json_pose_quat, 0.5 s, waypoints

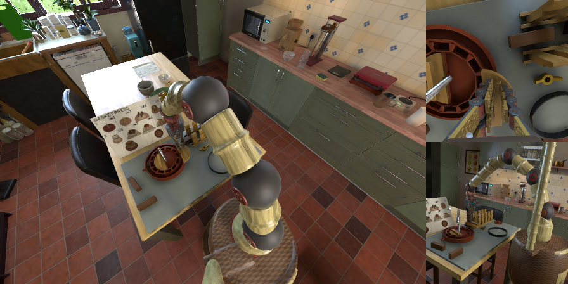R 590 191 139, -10 -2 -99, 17 -99 1, 13. Base. Camera 47 171 911, 53 -19 -82, -33 -94 0
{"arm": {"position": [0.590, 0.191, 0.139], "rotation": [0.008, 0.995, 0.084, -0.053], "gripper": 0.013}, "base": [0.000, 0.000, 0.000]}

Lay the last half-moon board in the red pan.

{"arm": {"position": [0.603, 0.276, 0.129], "rotation": [0.004, 0.998, 0.046, -0.051], "gripper": 0.000}}
